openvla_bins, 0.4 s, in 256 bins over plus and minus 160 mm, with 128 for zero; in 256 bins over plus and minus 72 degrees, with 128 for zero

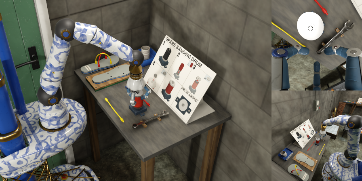R 3 48 1694, 1 77 64, 68 46 -56, 42, tips 0 -29 132, 25 14 133, -25 15 132. Base. Camera 1248, 0 -77 -64

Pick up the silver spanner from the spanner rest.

143 149 125 127 80 89 76 128 128 128 128 128 128 128 128 128 128 128 128
